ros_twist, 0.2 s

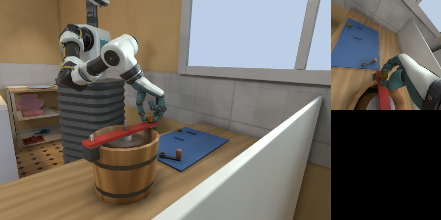R 548 -444 201, -1 0 -100, 78 62 0, 22, tips 14 25 125, 24 63 126, 7 63 126, -10 40 66, -22 39 59. Base. Camera 763 -989 366, -28 93 -23, 95 30 4

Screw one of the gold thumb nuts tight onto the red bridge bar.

twist: {linear: {x: 0.004, y: -0.001, z: 0.002}, angular: {x: -0.01, y: -0.01, z: -1.39}}
gripper: {position: 0.007}
thumb: {thumb_x: 0.008, thumb_y: 0.059, thumb_z: -0.008}
index: {index_x: 0.000, index_y: -0.005, index_z: -0.003}
middle: {middle_x: 0.000, middle_y: 0.000, middle_z: -0.004}
ring: {ring_x: 0.000, ring_y: 0.000, ring_z: -0.008}
little: {little_x: 0.002, little_y: 0.000, little_z: -0.005}
cmd_vel: {linear: {x: 0.000, y: 0.000}, angular: {z: 0.00}}
